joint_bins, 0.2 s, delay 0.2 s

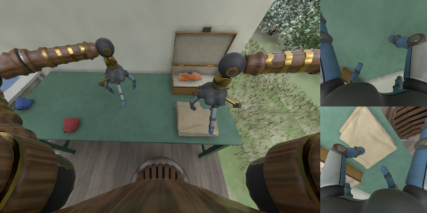R joints 67 106 -93 143 97 -75 -15, 438 -246 1037, 1 0 -100, 1 100 0, 77, tips 0 -48 179, 146 0 158, 0 49 179, -146 0 157. L joints 57 94 -94 116 92 -85 -14, 611 258 1005, 0 -1 -100, -29 96 -1, 119, tips 0 70 179, 146 0 157, 0 -69 179, -144 0 159. Torso joints 318. Base. Head 0 56. Camera 107 -1 1550, 55 0 -83, 1 -100 0

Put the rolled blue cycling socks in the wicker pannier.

128 128 128 128 128 128 128 101 128 128 128 128 128 128 128 128 128 128 128 128 128 128 128 128 128 128 128 156 128 128 128 128 128 128 128 128 128 128 128 128 128 128 175 128 128 128
